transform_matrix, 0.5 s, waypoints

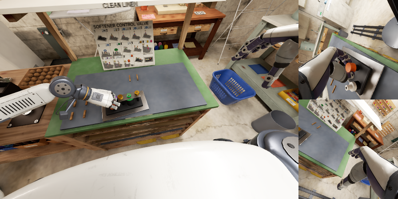R 289 -346 1195, 0 0 -100, 100 0 0, 96, tips 15 -12 123, 21 106 124, 4 106 125, -13 107 122, -28 104 102. L 417 132 922, 31 -14 -94, 40 92 0, 26, tips 15 -25 124, 23 -66 125, 6 -66 125, -10 -40 66, -21 -39 59. Base. Head -11 57. Camera 118 -13 1388, 54 -10 -84, -19 -98 0
right matrix: 0.000 1.000 0.000 0.289 1.000 0.000 0.000 -0.346 0.000 0.000 -1.000 1.195; gripper: 0.096; thumb: 0.015 -0.012 0.123; index: 0.021 0.106 0.124; middle: 0.004 0.106 0.125; ring: -0.013 0.107 0.122; little: -0.028 0.104 0.102
left matrix: -0.865 0.396 0.309 0.417 0.372 0.918 -0.136 0.132 -0.337 -0.003 -0.941 0.922; gripper: 0.026; thumb: 0.015 -0.025 0.124; index: 0.023 -0.066 0.125; middle: 0.006 -0.066 0.125; ring: -0.010 -0.040 0.066; little: -0.021 -0.039 0.059
base: 0.000 0.000 0.000
head: -0.192 0.994

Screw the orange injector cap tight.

left matrix: -0.216 0.974 0.074 0.417 0.916 0.228 -0.331 0.134 -0.339 -0.004 -0.941 0.922; gripper: 0.009; thumb: 0.018 -0.055 0.113; index: 0.022 -0.051 0.120; middle: 0.006 -0.051 0.119; ring: -0.010 -0.040 0.060; little: -0.020 -0.039 0.054
head: -0.190 0.994
